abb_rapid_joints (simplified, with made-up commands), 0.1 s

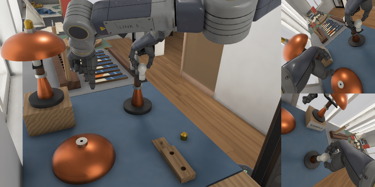R joints -10 55 -71 67 13 -90 72, 523 70 1006, -2 -17 -99, 100 -10 0, 28, tips 10 26 124, 25 70 125, 6 68 125, -10 43 56, -22 42 51. L joints 36 71 -74 34 102 -68 -72, 645 282 1033, 0 -1 -100, -50 86 0, 38, tips 16 -20 124, 23 -74 126, 7 -74 125, -10 -41 66, -21 -39 60. Torso joints 751. Base. Camera 379 851 1348, 16 -85 -51, -98 -19 0
T_ROB_R: MoveAbsJ [-9.9,55.0,-70.7,67.0,12.6,-90.3,72.0], v10, fine, tool0;
T_ROB_R: g_MoveTo 27.9;
T_ROB_R: Set_thumb [10.2,26.2,123.8];
T_ROB_R: Set_index [25.0,70.5,125.3];
T_ROB_R: Set_middle [6.1,67.8,124.9];
T_ROB_R: Set_ring [-10.1,43.2,56.0];
T_ROB_R: Set_little [-22.0,41.8,51.0];
T_ROB_L: MoveAbsJ [35.6,71.4,-74.2,33.8,102.2,-68.3,-71.8], v10, fine, tool0;
T_ROB_L: g_MoveTo 38.4;
T_ROB_L: Set_thumb [15.5,-20.2,124.0];
T_ROB_L: Set_index [23.3,-73.5,125.6];
T_ROB_L: Set_middle [6.7,-73.6,125.0];
T_ROB_L: Set_ring [-9.9,-40.5,66.1];
T_ROB_L: Set_little [-21.1,-38.7,59.6];
Set_torso [750.9];
Set_base [0.0,0.0,0.0];

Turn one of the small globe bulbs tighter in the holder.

T_ROB_R: MoveAbsJ [-9.9,55.0,-70.8,67.2,12.6,-90.1,71.7], v20, fine, tool0;
T_ROB_R: g_MoveTo 33.7;
T_ROB_R: Set_thumb [11.3,22.8,123.8];
T_ROB_R: Set_index [24.9,74.0,125.4];
T_ROB_R: Set_middle [6.1,71.3,124.9];
T_ROB_R: Set_ring [-10.3,43.5,55.9];
T_ROB_R: Set_little [-21.6,41.8,51.0];
T_ROB_L: g_MoveTo 37.9;
T_ROB_L: Set_thumb [16.1,-20.0,124.0];
T_ROB_L: Set_index [23.2,-73.6,125.6];
T_ROB_L: Set_ring [-9.9,-40.6,66.2];
T_ROB_L: Set_little [-21.5,-38.7,58.9];
Set_base [0.0,-0.1,0.0];
